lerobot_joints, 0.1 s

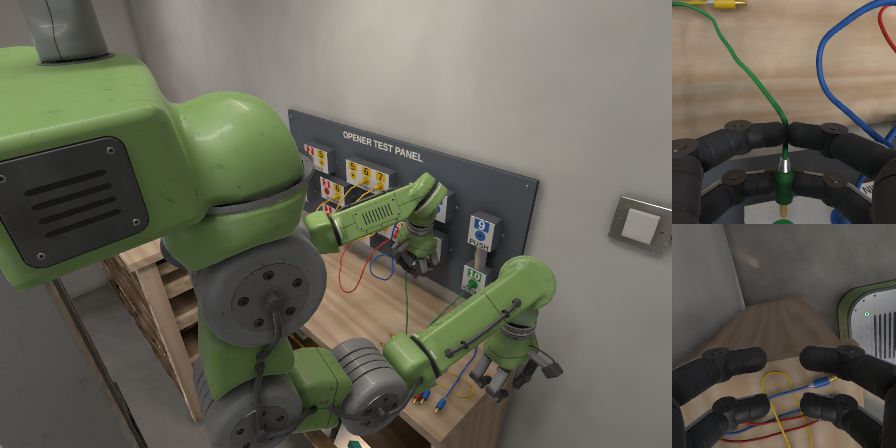R joints 13 -12 60 58 130 135 -54, 489 -295 129, 0 0 -100, -99 17 0, 20, tips 18 -18 130, 18 18 130, -18 19 131, -18 -18 131. L joints -24 23 40 38 123 120 69, 618 32 166, 17 22 -96, 0 97 22, 0, tips 19 8 131, 18 -6 131, -18 -11 130, -18 12 129. Torso joints 773. Base. Camera -51 -495 805, 54 67 -51, 76 -65 -6
{"right_j1.pos": 13.3, "right_j2.pos": -11.9, "right_j3.pos": 60.4, "right_j4.pos": 58.0, "right_j5.pos": 129.6, "right_j6.pos": 135.0, "right_j7.pos": -54.0, "right_grip.pos": 16, "right_thumb_x.pos": 18.5, "right_thumb_y.pos": -18.1, "right_thumb_z.pos": 130.5, "right_index_x.pos": 18.4, "right_index_y.pos": 18.0, "right_index_z.pos": 130.4, "right_middle_x.pos": -18.4, "right_middle_y.pos": 18.5, "right_middle_z.pos": 130.8, "right_ring_x.pos": -18.4, "right_ring_y.pos": -17.9, "right_ring_z.pos": 130.7, "left_j1.pos": -24.0, "left_j2.pos": 23.4, "left_j3.pos": 40.1, "left_j4.pos": 38.3, "left_j5.pos": 123.0, "left_j6.pos": 120.5, "left_j7.pos": 69.3, "left_grip.pos": 0, "left_thumb_x.pos": 18.5, "left_thumb_y.pos": 7.8, "left_thumb_z.pos": 131.3, "left_index_x.pos": 18.4, "left_index_y.pos": -6.3, "left_index_z.pos": 131.1, "left_middle_x.pos": -18.4, "left_middle_y.pos": -10.8, "left_middle_z.pos": 129.6, "left_ring_x.pos": -18.4, "left_ring_y.pos": 12.2, "left_ring_z.pos": 129.4, "t1.pos": 772.7, "forward.pos": 0.0, "left.pos": 0.0, "turn_left.pos": 0.0}

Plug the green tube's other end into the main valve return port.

{"right_j1.pos": 13.3, "right_j2.pos": -11.9, "right_j3.pos": 60.4, "right_j4.pos": 58.0, "right_j5.pos": 129.6, "right_j6.pos": 135.0, "right_j7.pos": -54.0, "right_grip.pos": 16, "right_thumb_x.pos": 18.4, "right_thumb_y.pos": -18.3, "right_thumb_z.pos": 131.0, "right_index_x.pos": 18.4, "right_index_y.pos": 18.5, "right_index_z.pos": 130.5, "right_middle_x.pos": -18.4, "right_middle_y.pos": 18.3, "right_middle_z.pos": 130.8, "right_ring_x.pos": -18.4, "right_ring_y.pos": -18.2, "right_ring_z.pos": 130.5, "left_j1.pos": -23.4, "left_j2.pos": 27.8, "left_j3.pos": 36.6, "left_j4.pos": 36.1, "left_j5.pos": 124.4, "left_j6.pos": 118.3, "left_j7.pos": 70.4, "left_grip.pos": 0, "left_thumb_x.pos": 18.5, "left_thumb_y.pos": -3.7, "left_thumb_z.pos": 123.7, "left_index_x.pos": 18.4, "left_index_y.pos": 10.5, "left_index_z.pos": 119.5, "left_middle_x.pos": -18.4, "left_middle_y.pos": 3.6, "left_middle_z.pos": 120.8, "left_ring_x.pos": -18.4, "left_ring_y.pos": -2.2, "left_ring_z.pos": 120.8, "t1.pos": 772.8, "forward.pos": 0.1, "left.pos": 0.0, "turn_left.pos": 0.0}
